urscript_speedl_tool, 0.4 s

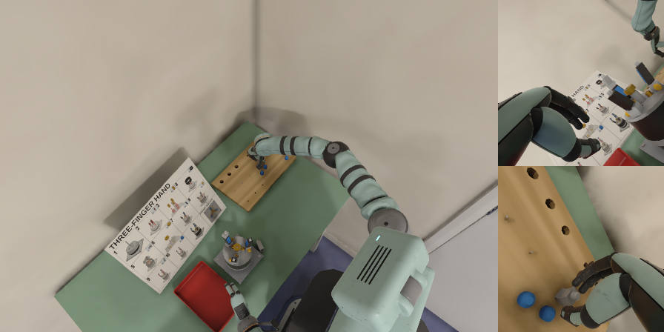R 29 1226 802, 36 93 4, -75 26 61, 28, tips 13 19 104, 20 60 106, 5 60 105. L -71 1131 230, -36 72 60, 37 70 -61, 24, tips 13 -21 104, 18 -58 105, 4 -58 105. Base. Camera 2086, -1 85 53, 100 1 0

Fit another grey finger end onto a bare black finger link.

speedl(in_tool([0.004, 0.005, 0.018, 0.00, 0.00, 0.00]), a=5) # right
rq_move(198) # right
set_thumb([0.000, 0.015, -0.002]) # right
set_index([0.000, -0.010, -0.002]) # right
set_middle([0.000, -0.009, -0.002]) # right
speedl(in_tool([0.000, 0.000, 0.000, 0.00, 0.00, 0.00]), a=5) # left
rq_move(179) # left
set_thumb([0.000, 0.000, 0.000]) # left
set_index([0.000, 0.000, 0.000]) # left
set_middle([0.000, 0.000, 0.000]) # left
set_base([0.000, 0.000, 0.000])
